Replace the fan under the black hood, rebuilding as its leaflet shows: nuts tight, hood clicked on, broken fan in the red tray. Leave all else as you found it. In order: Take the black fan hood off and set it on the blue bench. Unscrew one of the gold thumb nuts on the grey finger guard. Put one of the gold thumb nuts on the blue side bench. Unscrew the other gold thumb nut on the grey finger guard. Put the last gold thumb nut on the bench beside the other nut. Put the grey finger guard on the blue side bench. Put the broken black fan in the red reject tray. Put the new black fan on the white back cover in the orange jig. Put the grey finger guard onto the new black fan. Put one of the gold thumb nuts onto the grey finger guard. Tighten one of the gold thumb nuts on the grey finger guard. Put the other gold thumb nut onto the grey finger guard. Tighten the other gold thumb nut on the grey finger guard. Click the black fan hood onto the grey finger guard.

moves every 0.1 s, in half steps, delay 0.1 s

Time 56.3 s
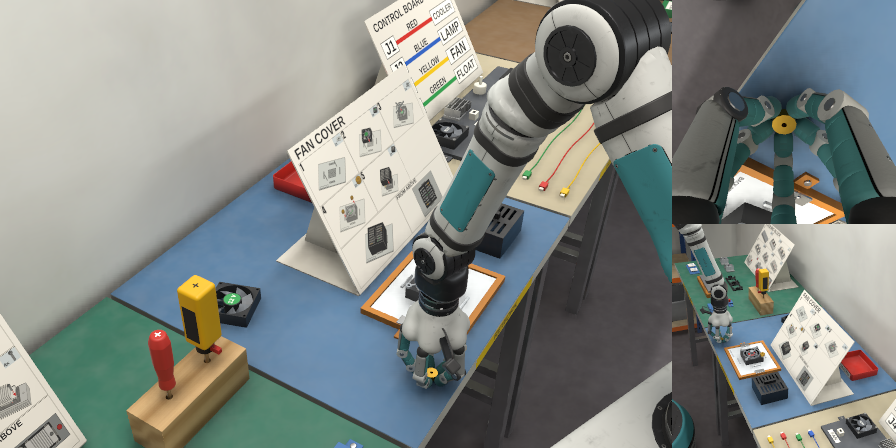C536 R538725456500600500433500574019t500482646i517495646m509514646r490514646l484494646e566570422

Rt500497500i503499500m502502500r498502500l498499500
Rt500494500i506498500m505506500r496505500l494498500
Rr497505501l494498501
R502492500500508500500
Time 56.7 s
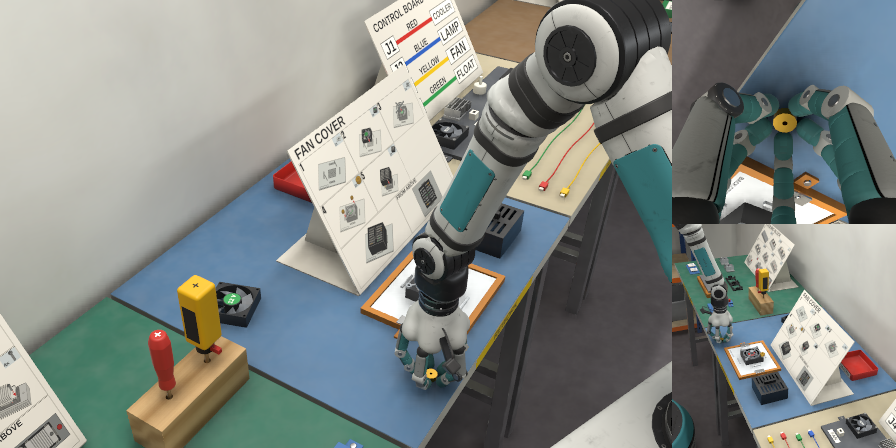C536 R538725456500600500433500574029t500477646i521493646m513518646r487517645l480493646e566570422

R502476500500528500500t500499501m501501501r499502501l497500501
R503466503502550502500
R504470511503574505500l499500500
R505478524507590508500
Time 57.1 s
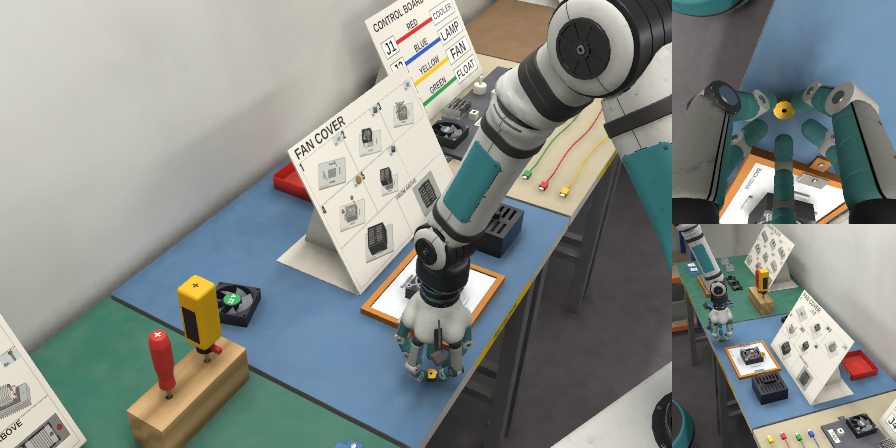C536 R538720457499600501456499590032t500476647i523493646m514520647r486519646l477493647e568568420

R505482540510592512500
R506482557513590517500
R507480577514592520500
R509478596511594523500
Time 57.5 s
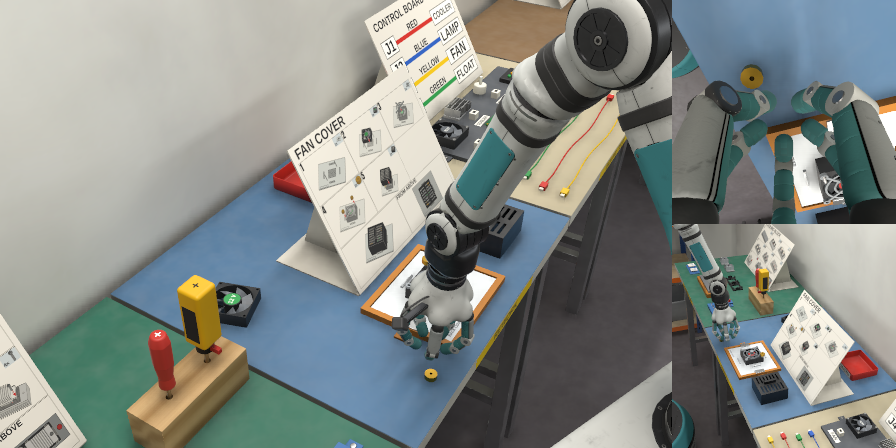C536 R539716468493599511526491596032t500476647i523493646m514520647r486519646l477493646e572565419

R508480600503594523500
R508482594496592520500
R507484596491588514500
R506484600487584511500
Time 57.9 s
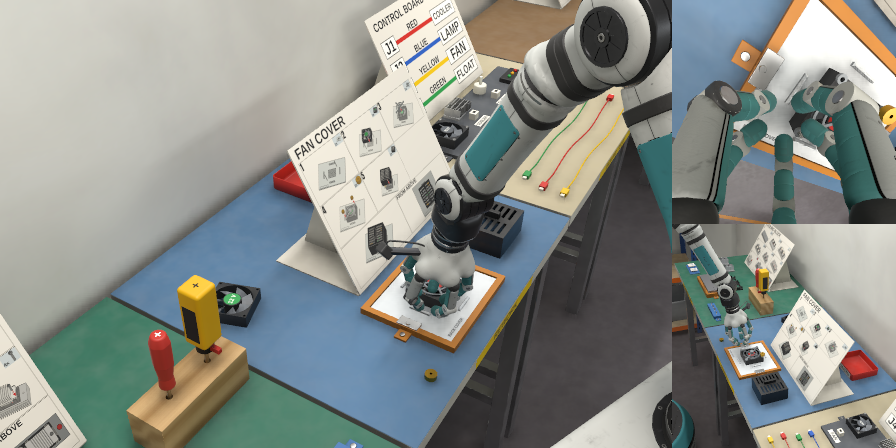C536 R540712493490598518588500548032t500476647i523493646m514520647r486519646l477493646e576569427

R505484597482584506500
R507488590477588501500
R506494575476592499500
R503498560480594498500
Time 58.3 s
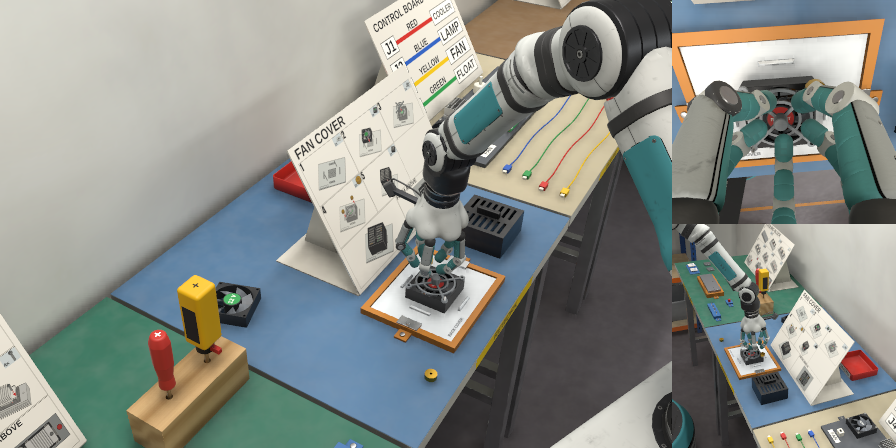C536 R542710512496600506598505482032t500476647i523493646m514520647r486519646l477493646e575580438

R502504537486592497500
R504512519493588496500
R503522507498572498500
R500528500502552500500
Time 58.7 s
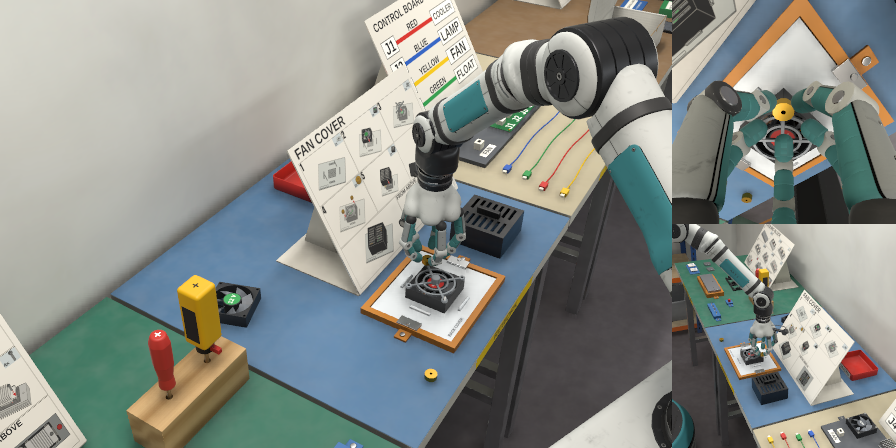C536 R542713518500600500567499426032t500476647i523493646m514520647r486519646l477493646e574588444

R500520498502528500500
R502506498500510500500
hold
hold
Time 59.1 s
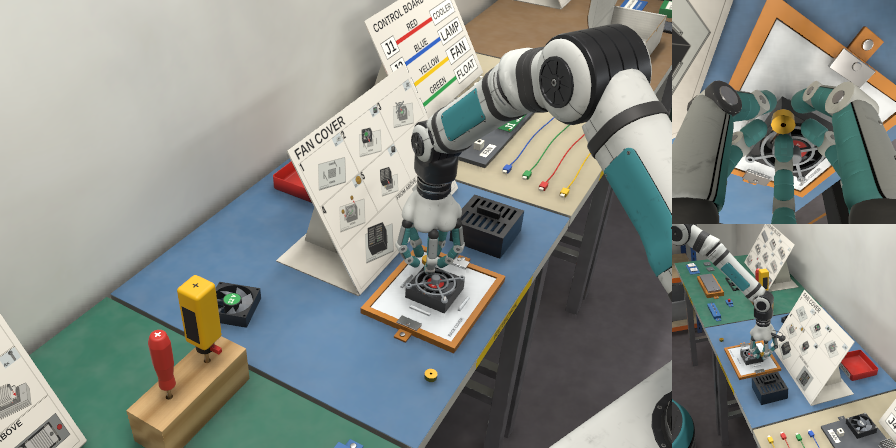C536 R542715518500600500557500418032t500476647i523493646m514520647r486519646l477493646e574589444

R500500498500496500500t500502499m499499499l501500500
R498502498500494500500t500505499i497501500m497496499r502497500l504501500
R500500498500492500500t500505500i494502500m497496500r504494500l507502500
R502500498500482500500t500504500i491503500r506492500l505502500
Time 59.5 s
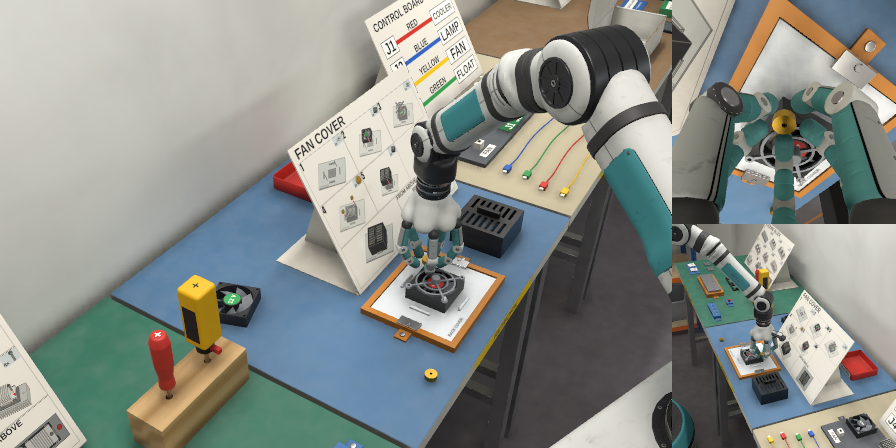C536 R542716518500600500560500420027t500479646i522493646m513518646r487518646l479493647e573589444

R502500500500448500500t500504500i496501500m497496500r503496500l505502500
R502500500500414500500t500505500i496501500m497496500r503497500l505502500
R502500498500400502500t500503500i499500500r501500500l502501500
R502500498500398502500t500506496i489504494m494491494r508492494l510503494
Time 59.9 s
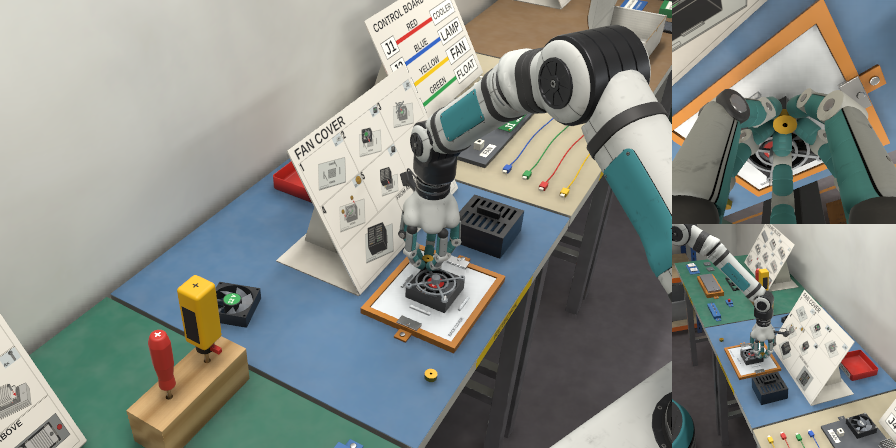C536 R542716518500600500593500464018t500484647i517495647m510515648r489512647l485495647e574590445

R502500498502398500500t500513491i477507485m488481485r515483486l520507486
R500500498502398500500t500519487i470509478m484475478r519477479l527510479
R500498500500396500500m486476480l525510480
R500496500500396500500t500517489i472508479m488476481r517479481l523512481
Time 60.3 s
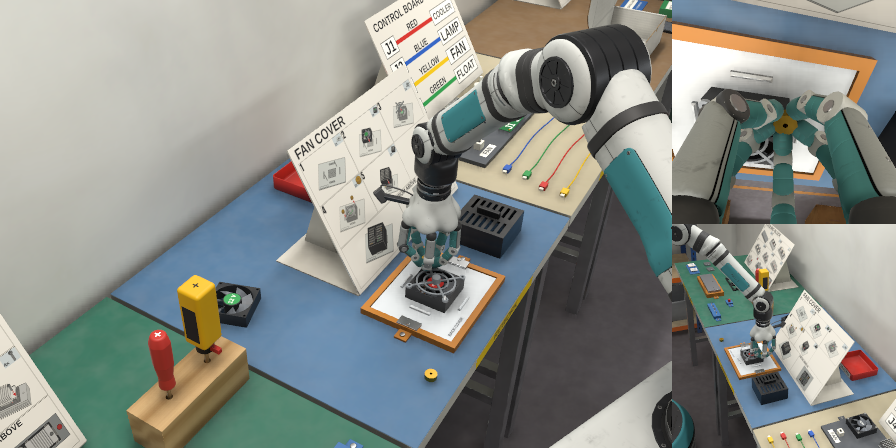C536 R542716518500600500591500541013t500485645i515497646m506514645r490510645l489492645e574590444

R500496500500398500500t500512493i479504487m494481488r514486488l514514489
R502496498500398500500i479502487m496480489l512516490
R502496498500396500500t500515491i475504483m493477485r517482484l517517486
R500496500500396500500t500517489i472506480m490475481r518479481l520517483
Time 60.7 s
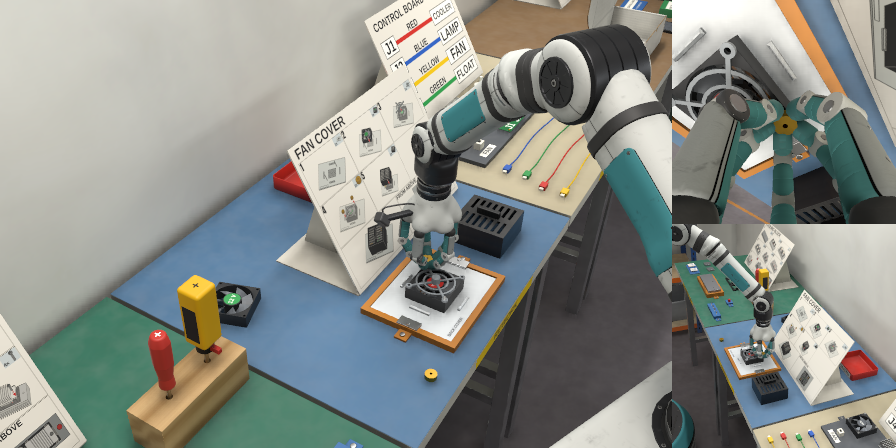C536 R542716518500600500544500590014t500485645i515495646m508514646r491511646l488494645e574589444

R500496500500398500500i471508479m487474480r517477480l522515482
R500496498500398500500r516477480
R498496498500398500500t500518488i471509478m487475480r515476480
R498498498500398500500l521514482
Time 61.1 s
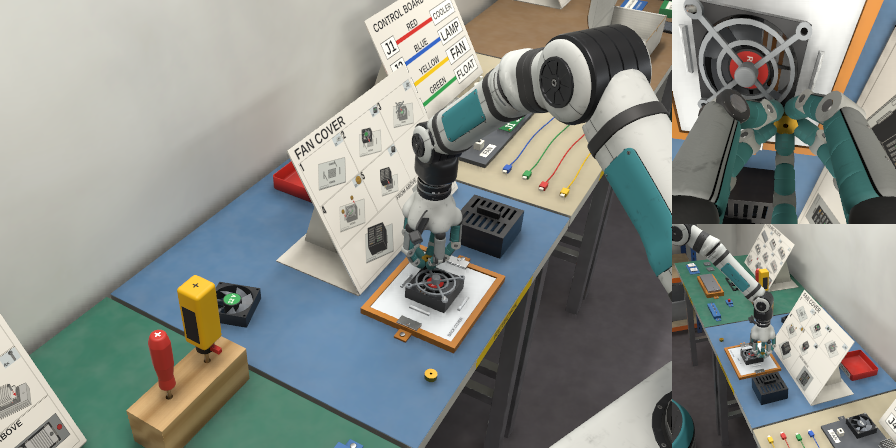C536 R542716518500600500458500591014t500485645i515494646m509513646r492512645l488495645e574589444

R501498496500398500500
R501496496500398500500
R501496496500396500500i471509478m488474479l521515482
R501498496500396500500
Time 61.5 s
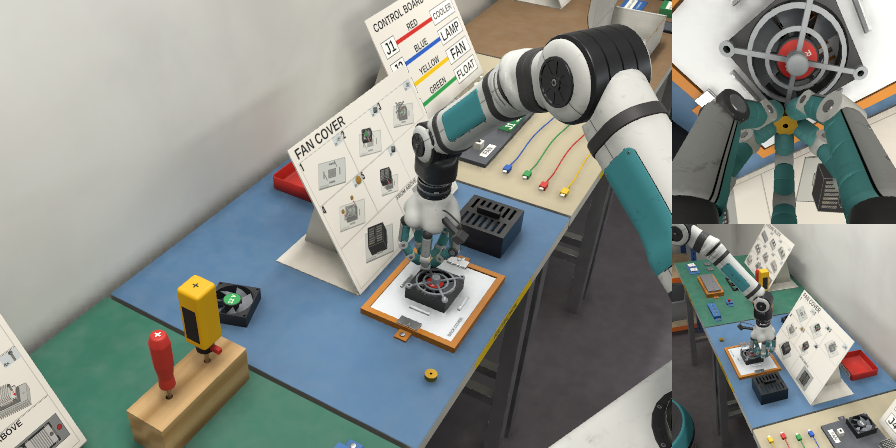C536 R542716518499600500406499535013t500485645i516498646m508513645r491511645l488494645e574589444

R501498496500398498500t500517489i470505479m489473480l520517483
R501496496500398498500i469502478m490473480
R501496496500396500500i469498479l520519482
R503498497500396500500
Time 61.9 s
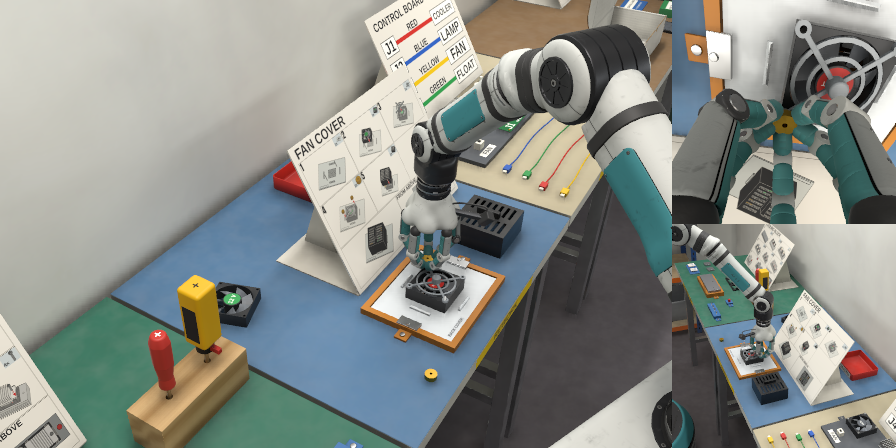C536 R542716518500600500406500467013t500485645i516501645m508513645r491510645l488494645e574589444

R503498497500398500500i469498479r517478480l520520482
R502498498500398498500
R502498498500396500500
R502496498500396500500
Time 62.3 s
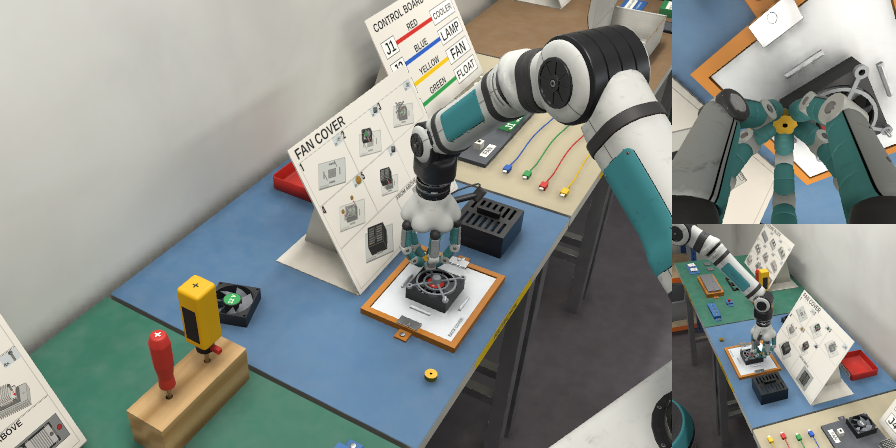C536 R542716518500600500457500410013t500485645i516497646m509512645r493511645l487496645e573590444

R502496498500398500500l520516482
R502498498500426500500r513476480l520514483
R502496498502468500500t500519488i473511479m485480482r510473479l522506484
Ri481518484m479486483r505471481l519494490
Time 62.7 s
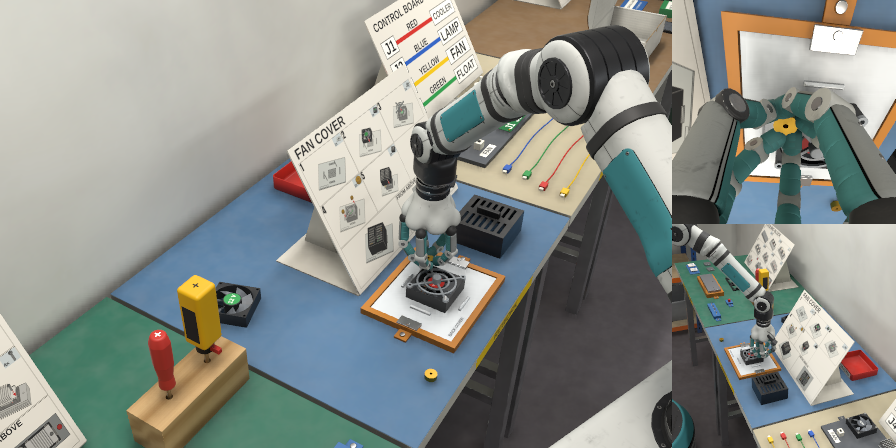C536 R542716518500600500518500402015t500485645i507486643m516504643r500514644l489508641e573590445

R502496498500500500500t501518488i482520484m477488484r503470481l518491491
Rt501519488i482522484m476488484r502470481l519489491
Rt501516490i486523487m477491487r500472484l517487493
Rt501513493i491524490m480495491r497475488l514485495
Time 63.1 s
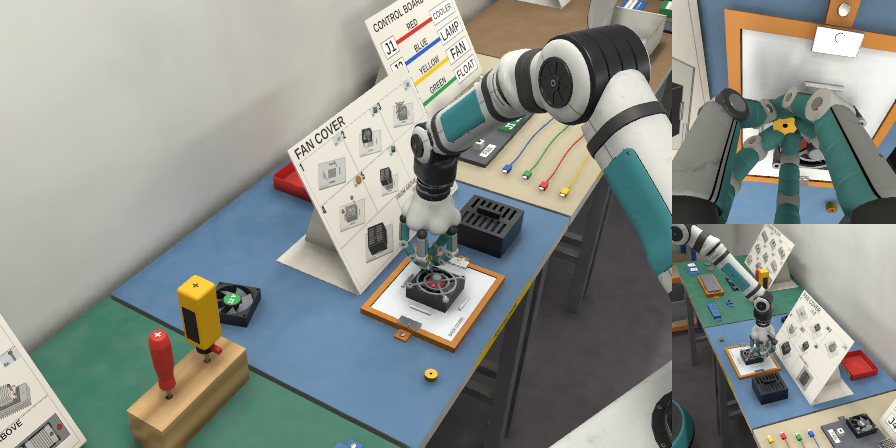C536 R542716518500600500519500402014t500484645i508487644m514506644r496513645l487504644e573589444

R502496500t501514492i490525489m480494490r499475487l516486493
R500496500t501514492m483491489r507480487l520491490
Rt501515491i483515486m488483486r518487486l523505485
Rt501516489i479501486m493475483r521495489l516517486
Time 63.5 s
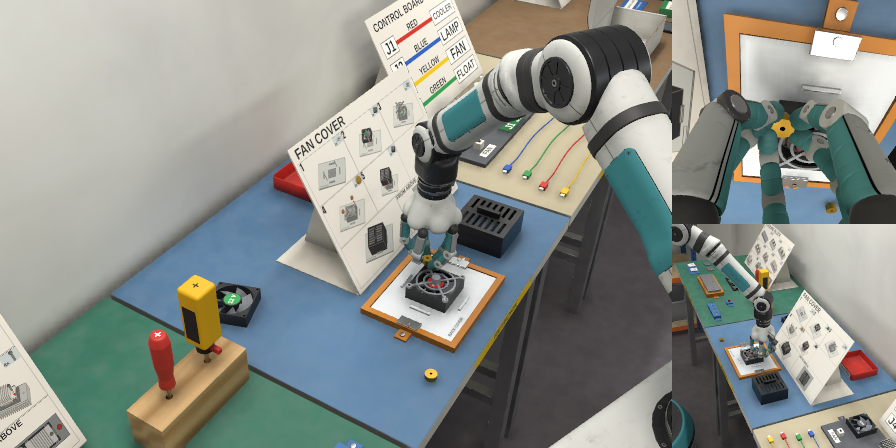C536 R542716519500600500519500402015t500487644i512507642m501516644r483496641l493486644e574590445

Rt501517488i479495487m494471481r524497489l519520482
Ri478494487r525498489l519519482
R497494493t500511493i484496491m495478487r516496492l515513488
R497494493500502502500t500503498i495499498m499493497r505499498l504504497
R497492493500506502500t500499500i500501500m500501500r499500500l499500500
R497492495500508500500i501500500r500501500l499500500
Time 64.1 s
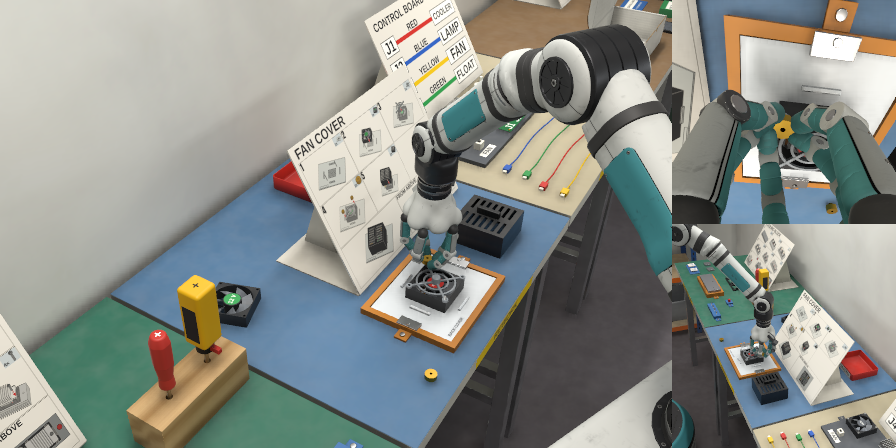C536 R542716519500600500518500402016t500486644i512507643m501517645r483496641l492487644e574589445

R497494495500520500500t500500499i500500499m500501500r500501500l499501500
R497496495500554500500i500500499r500502500l499501500
R499498496500588500500t500498499i501499498m502502499r499503499l498500499
R500498498500602500500t500495500i506494500m507503500r497510502l492501500
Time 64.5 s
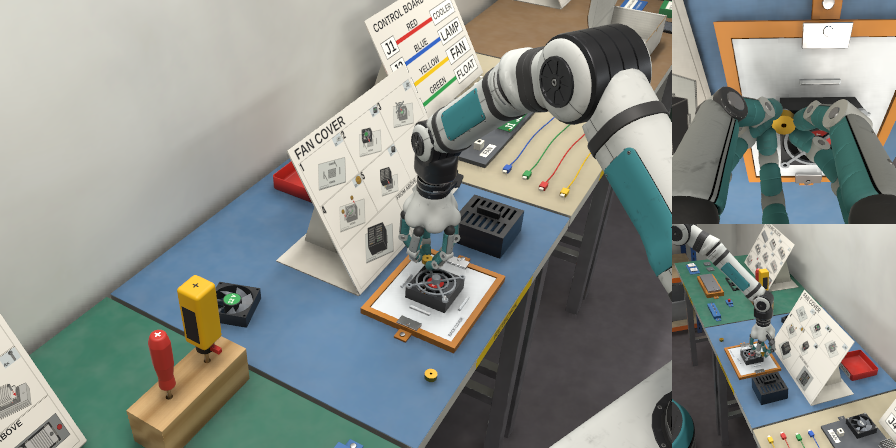C536 R542715518500600500497500400019t500484645i516507644m502518645r482498641l489486645e574589444

R500498498500602500500t500494501i508490501m509502501r500514503l490504501
R500498498500602500500t500495502i507488503m509501502r501514505l492504502
R500500498500602500500i503492503m506500502r503511504l494504502
R502500498500602502500t500498501m504500501r503508502l497503501
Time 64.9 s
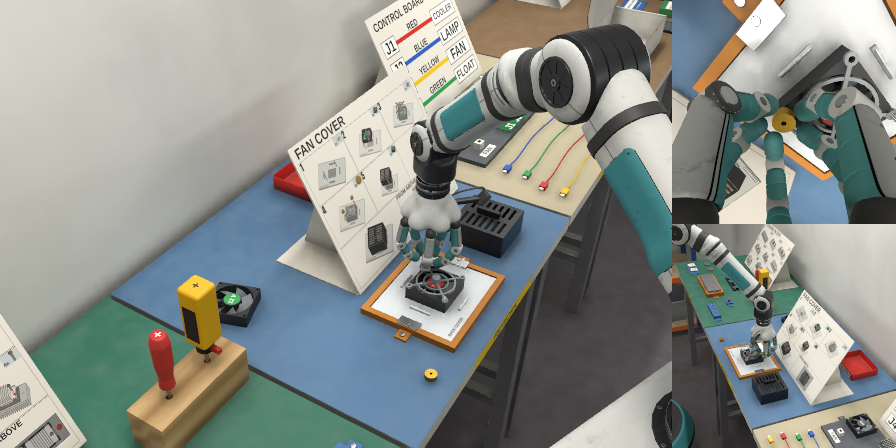C536 R542715518500600500421500439029t500477646i523496645m511520646r482513645l479490646e573589444

R502498498500604502500i500498501r503505501
R502496498500604500500
R500498500500602500500
R500498500500602500500
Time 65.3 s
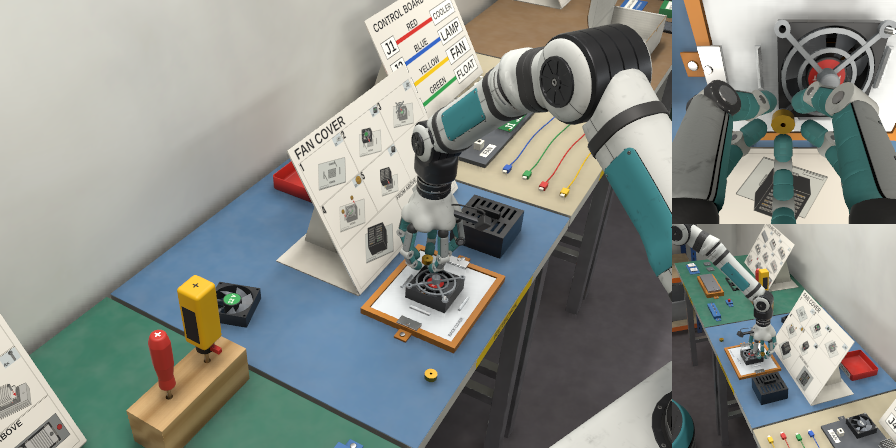C536 R542715518500600500401500513032t500476646i523493646m514520646r486519647l477492646e574589444

R502498498500602500500
R502498498500602500500
R502498498500602500500
R502498498500602500500
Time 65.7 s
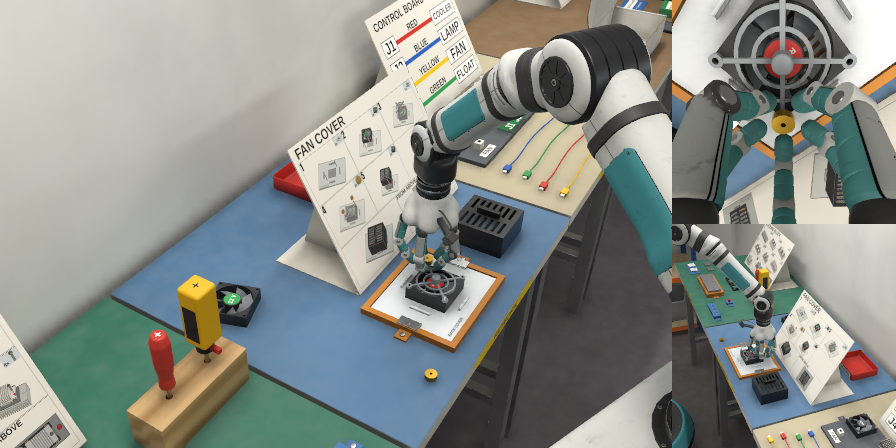C536 R542715518500600500439500580032t500476646i523493646m514520646r486519647l477492646e573589444

R502498498500602500500
R500498498500602502500
R500498498500602502500
R502498500500604500500
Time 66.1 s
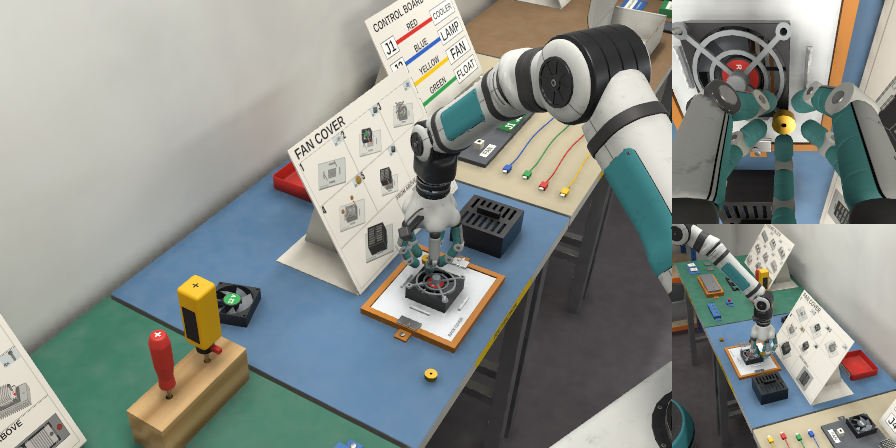C536 R542715518500600500504500600032t500476646i523493646m514520646r486519647l477492646e574589444

R502498500500604500500
R502498498500602500500
R502498498500602500500
R500498498500602500500
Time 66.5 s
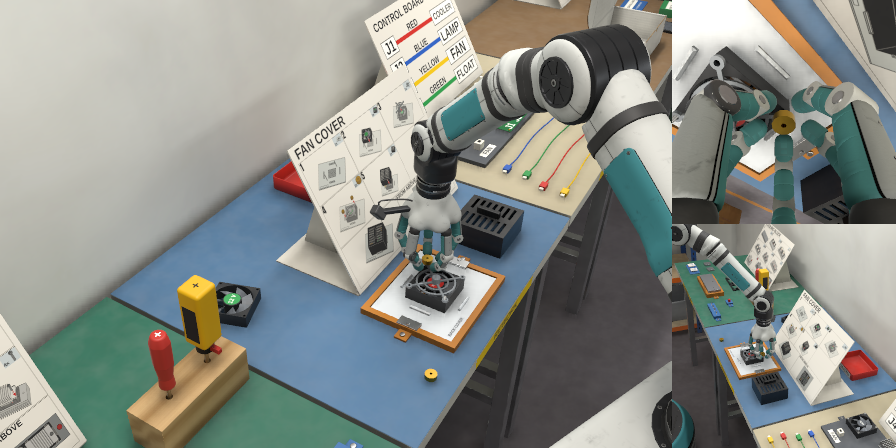C536 R542715518500600500574500567032t500476646i523493646m514520646r486519647l477492646e574589444

R500498498500602500500
R502498498500602500500
R502498498502602500500
R502498498502602500500
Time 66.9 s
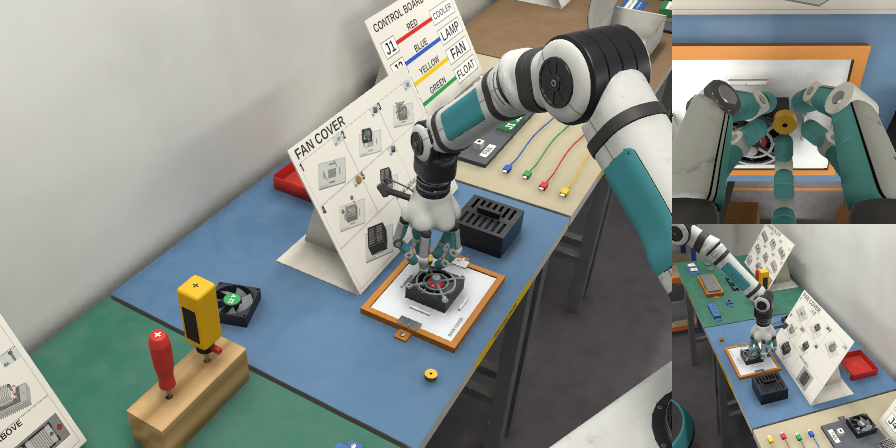C536 R542715518500600500599500486032t500476646i523493646m514520646r486519647l477492646e574589444

R500498498500602500500
R500498500500602500500
R500498500500572500500
R502498498500528500500
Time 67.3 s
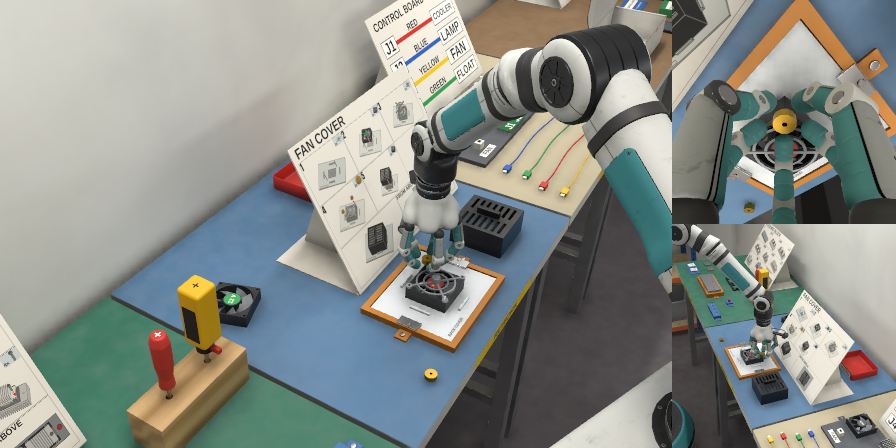C536 R542715518500600500567500426032t500476646i523493646m514520646r486519647l477492646e574589444

hold
R502498498500500500500
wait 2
R500498498500498500500t500504500i497501500m498497500r503497500l504501500
R500500498500496500500t500507500i493502500m496494500r505494500l507503500
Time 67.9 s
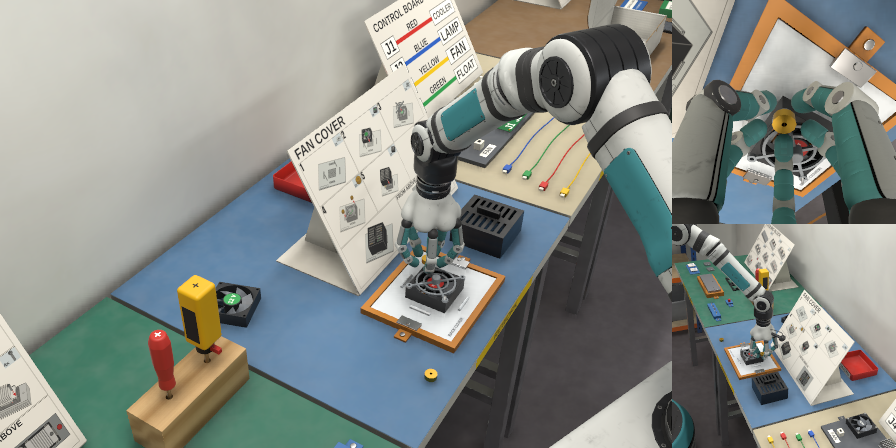C536 R542715518500600500557500418032t500476646i523493646m514520646r486519647l477492646e574589444

R502500500500492500500t500508500i490503500m494492500r503496500
R502500500500488500500t500505500i495501500m497496500r503495500l505502500
R502498498500460500500t500504500i495502500m497496500r503496500l505501500
R500498498500424500500t500503497i494502496m497495496r504494496l506502496
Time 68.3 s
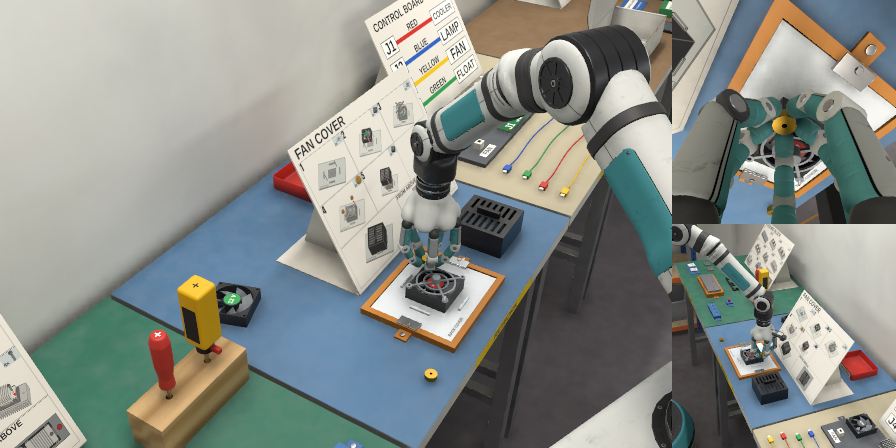C536 R542716518500600500562500422018t500484647i516495647m510514647r490514647l483495647e573590445

R500500498500404500500t500509494i486504491m492488491r509489491l513505491
R502500498500398502500t500513491i480506485m489483486r513484486l519507486
R502496498500396502500i480506487m489484488r512485488l518506488
R500496498500396500500t500512493i481506488m490485489r512486489
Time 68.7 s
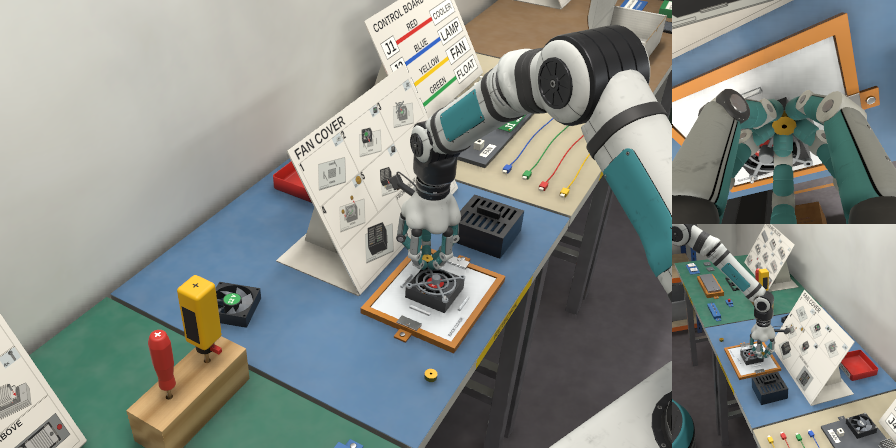C536 R542716518500600500597500477014t500485645i515495646m509513645r490512645l485495645e574590445

R500496498502398500500r513487489
R500496498500398500500
R500496498500398500500
R500496498500398500500
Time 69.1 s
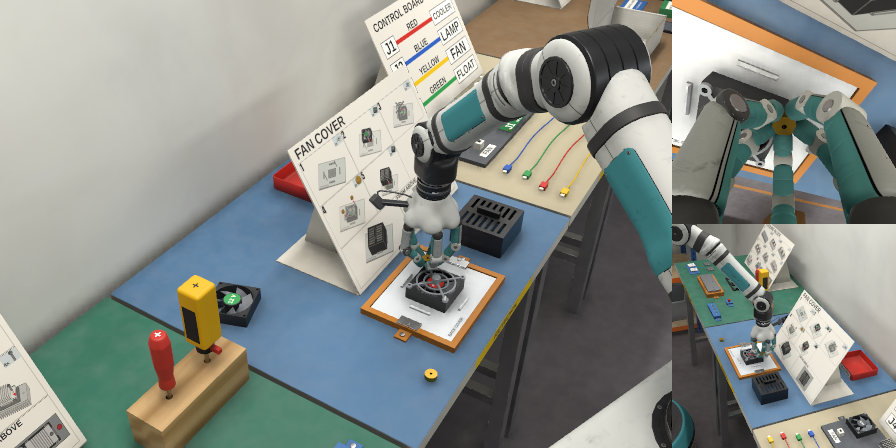C536 R542716518500600500585500553014t500485645i515495646m508513645r490512645l486496645e573589444

R500496498500398500500
R500496498500396500500
R500496498500396500500
R500496498500398500500
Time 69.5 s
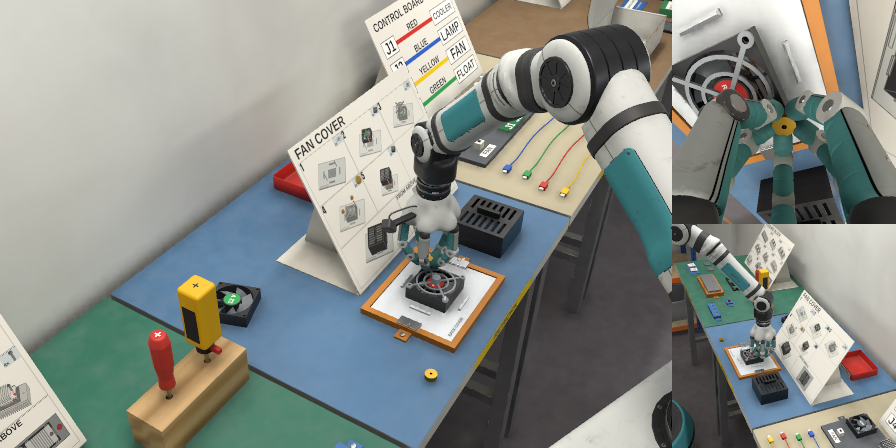C536 R542716518500600500512500599014t500485645i515495645m508513645r490512645l485496645e573589444

R500496498500398500500
R500496498500398500500i482505488r514487488l518504489
R500496498500398500500
R500496498500398500500
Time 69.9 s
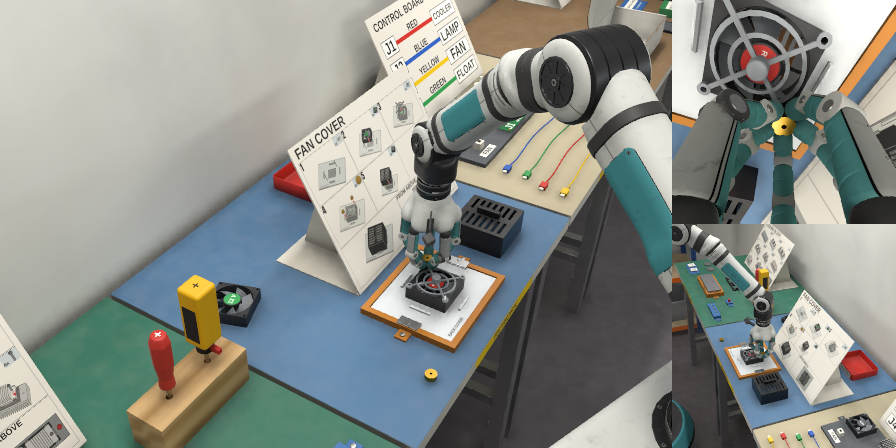C536 R542716518500600500446500584014t500485645i515495645m508513645r490512645l485496645e574589444

R500496498500398500500
R500496498500398500500
R500496498500396500500
R500496498500396500500
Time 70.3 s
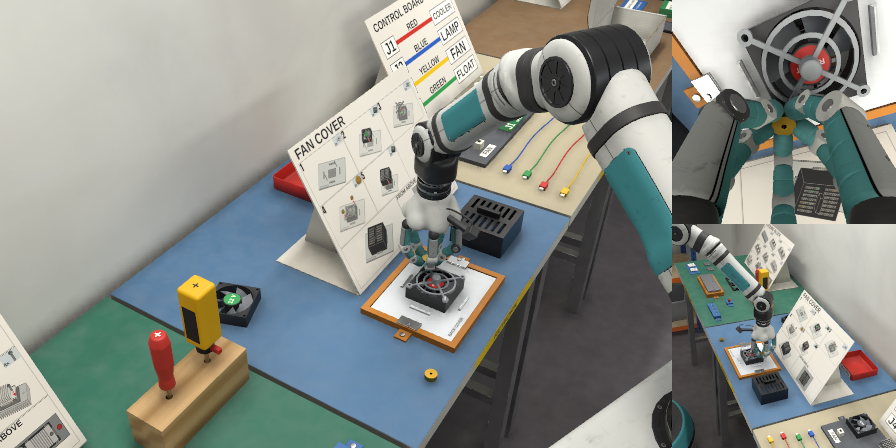C536 R542716518500600500402500522014t500485645i515495645m509512645r490512645l486495645e574589444

R500496498500398500500
R500496498500398500500
R500496498500398500500
R500496498500398500500
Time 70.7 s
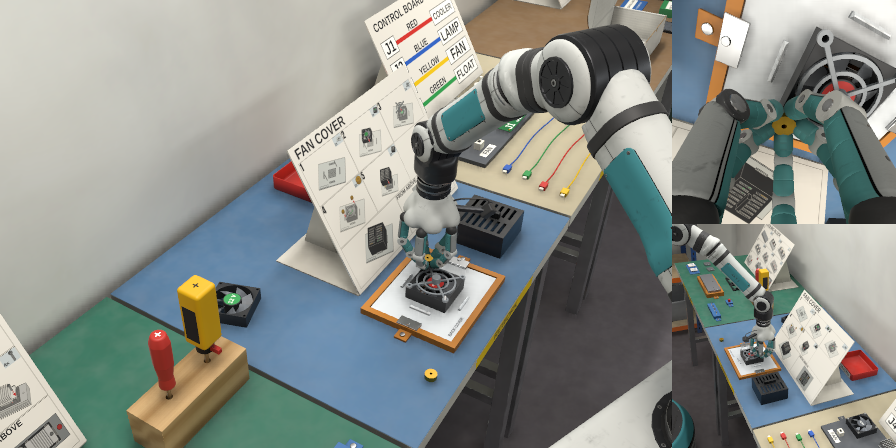C536 R542716518500600500416500446014t500485645i515494645m509512645r491512645l486495645e574589444

R500496498500398500500
R500496498502398500500i482507488r514488489l518504489
R500496498502396500500
R500496498500412500500
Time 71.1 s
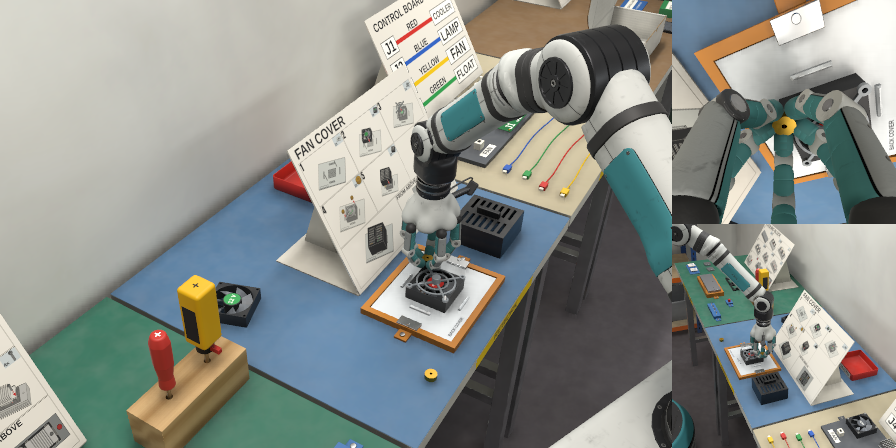C536 R542716518500600500479500402014t500485645i515494646m509512645r491512645l486495645e574589444

R500496498500454500500
hold
Rt500509496i485505492m492490493r511491493l513502493
Rt500509495i485505491m492489492r511491492l514502492
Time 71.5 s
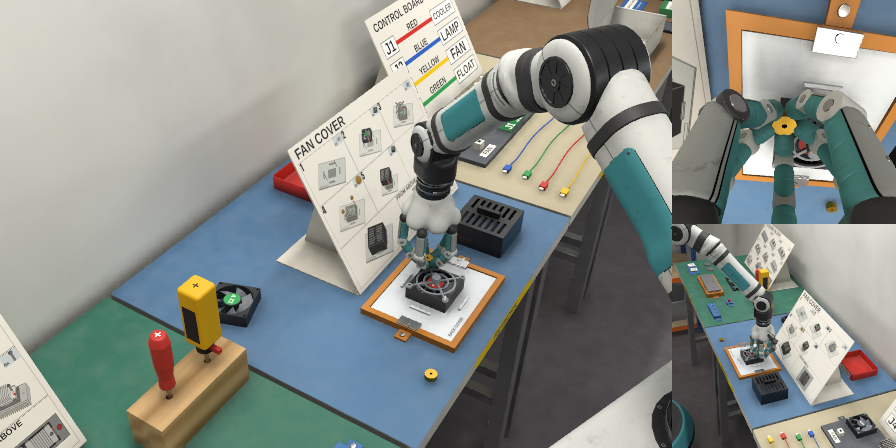C536 R542716518500600500519500402014t500485645i515495646m509512645r491512645l486495645e573589444

Rt500506497i490503495m495493496r507494496l509501496
R502496498500502500500t500501499i498501499m499499499r501499499l502500499
R502496498500506500500t500500499i500500499m500500499r500500499l499500500
R502496498500510500500t500500499i500500499m500500499r500500499
R500496498500526500500t500500499i500500499m500500499r500500499l500500499
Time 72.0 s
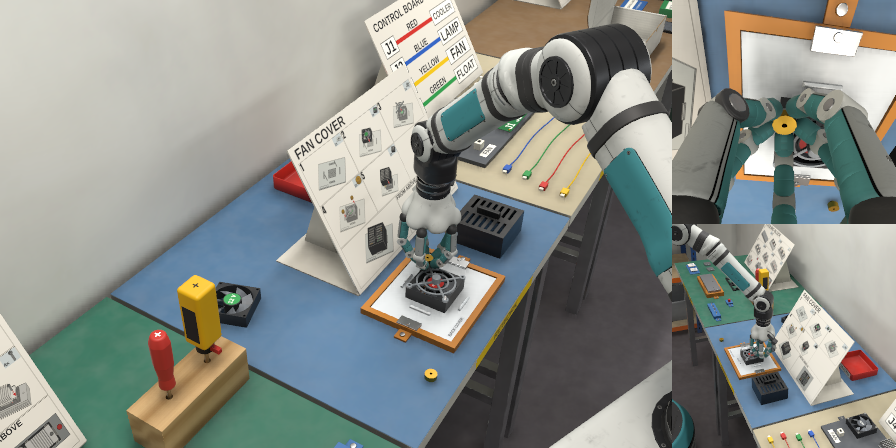C536 R542715518500600500517500401017t500484646i517494646m510513646r490513646l484495646e574589444

R500496498500562500500t500499500i501500500m500501500r500501500l500500499
R502498500500592500500t500496500i503499500m502503500r498503500l497498500
R502498498500602502500t500493500i505499500m503505500r496505500l493497500
R502498498500602502500t500494501m503505501r496505501l494498501
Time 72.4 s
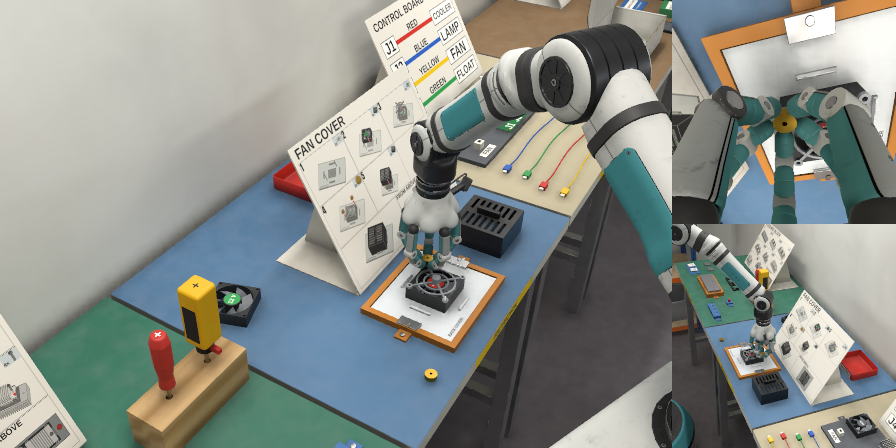C536 R542715518500600500474500403020t500482645i518494646m511515646r490514645l483495645e573589444

R502498498500602500500
R500498498500602500500
R500498498500602500500i501500501
R502498500500602500500
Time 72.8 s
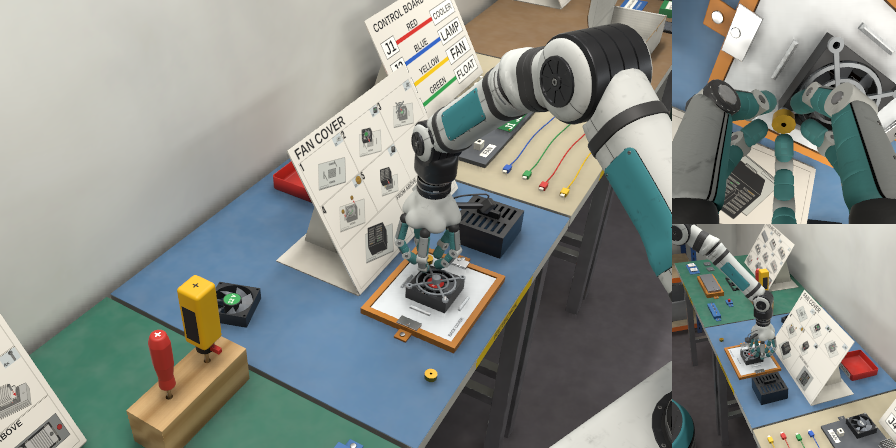C536 R542715518500600500413500450032t500476646i522493646m514519646r486519646l478493646e574589444

R502498500500602500500
R500498498500604500500
R500498498500604500500
R502498498500602500500
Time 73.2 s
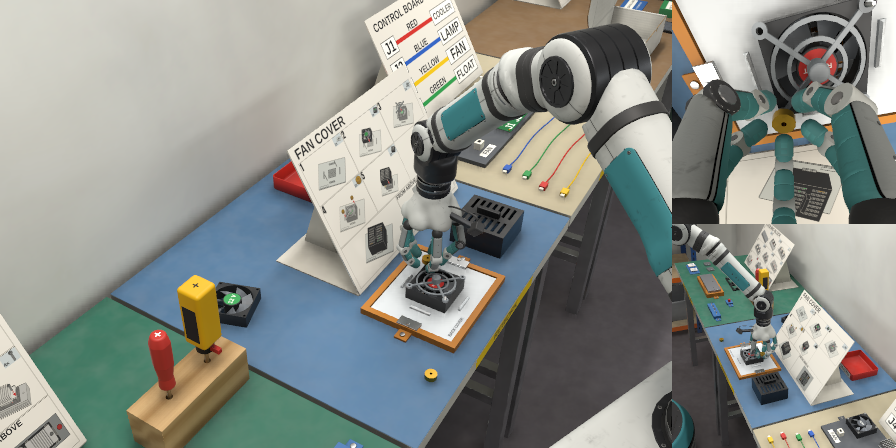C536 R542715518500600500404500527032t500475646i523493647m514520646r486519646l478493646e573589444

R502498498500602502500
R502498498500602502500
R502498498500602500500
R500498500500602500500
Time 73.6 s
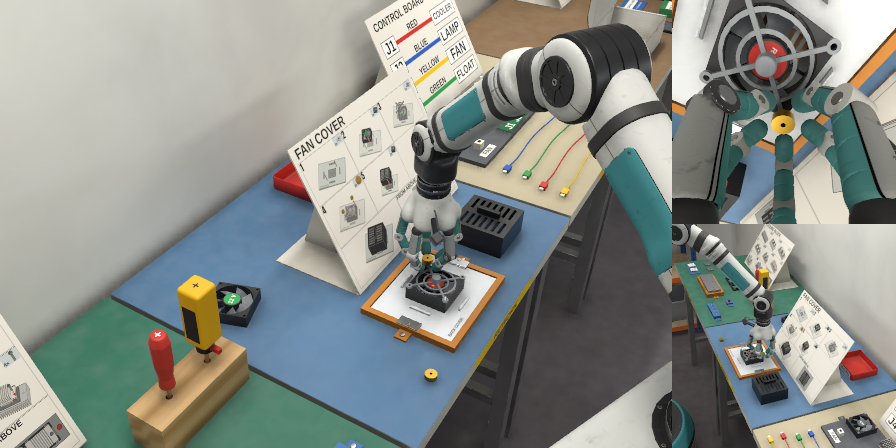C536 R542715518500600500460500592032t500475646i523493647m514520646r486519646l478493646e574589444

R500498500500602500500
R502498498500602500500
R502498498500602500500
R502498498500602500500
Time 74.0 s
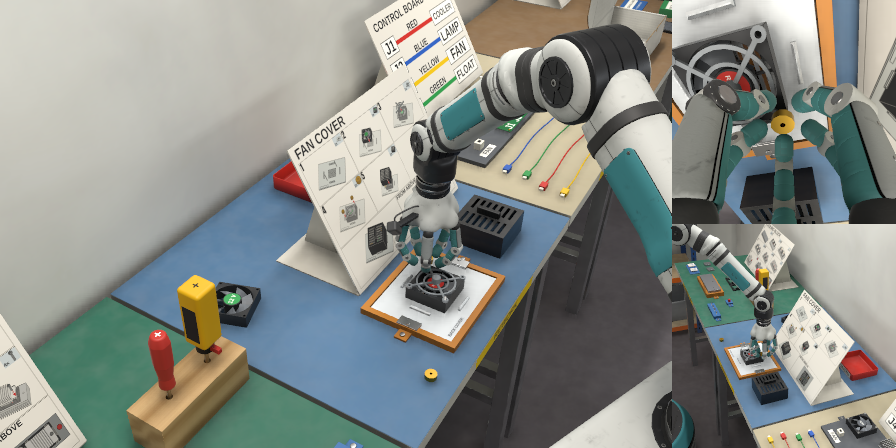C536 R542715518500600500536500593032t500475646i523493647m514520646r486519646l478493646e573589444

R502500498500602500500
R502500498502604500500
R500498498502604500500
R500496498500602502500
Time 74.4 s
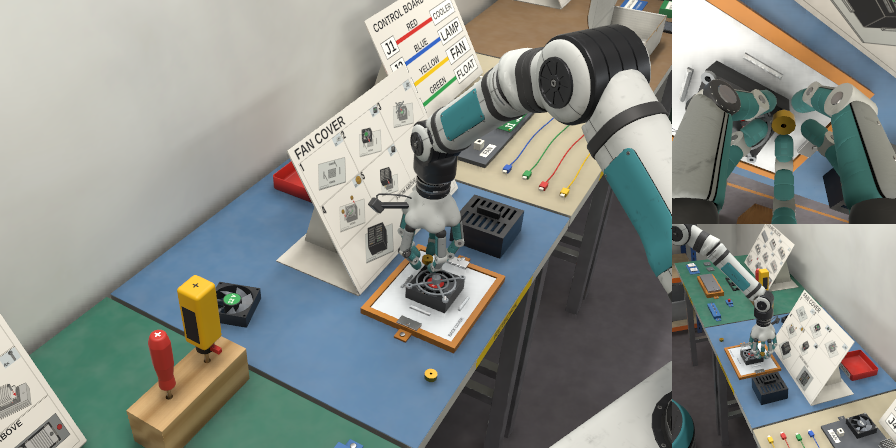C536 R542715518500600500588500548032t500475646i523493647m514520646r486519646l478493646e574589444

R502498498500602502500
R502498500500602500500
R500498498500602500500
R500498498500602500500
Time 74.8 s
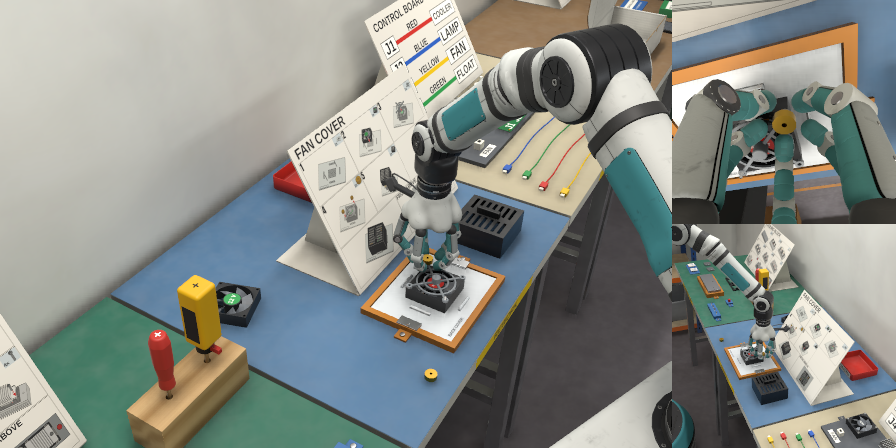C536 R542715518500600500593500463032t500475646i523493647m514520646r486519646l478493646e574589444

R502498498500598500500
R502498498500562500500
R502498498500522500500
hold
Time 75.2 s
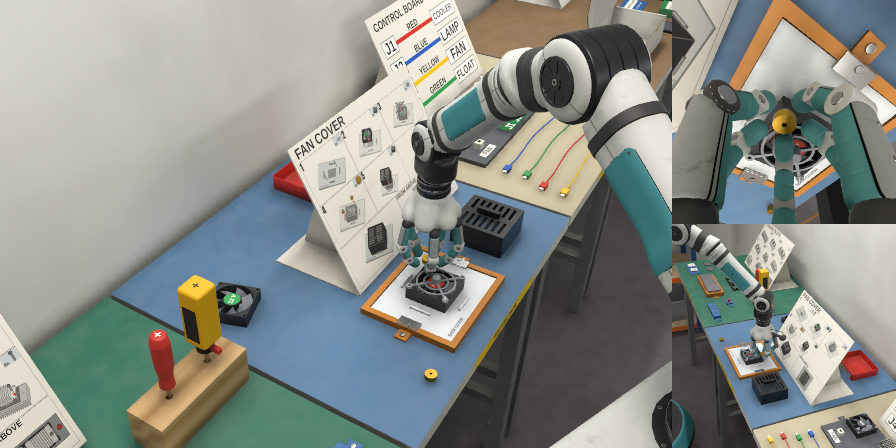C536 R542715518500600500559500419032t500475646i523493647m514520646r486519646l478493646e574589444

R500498500
Rt500501500i498500499m499499500l501500500
R502500498500498500500t500505500i495502499m497496500r502497500l504501500
R502500498500496500500t500508500i495502500m495494500r504494500l507502500
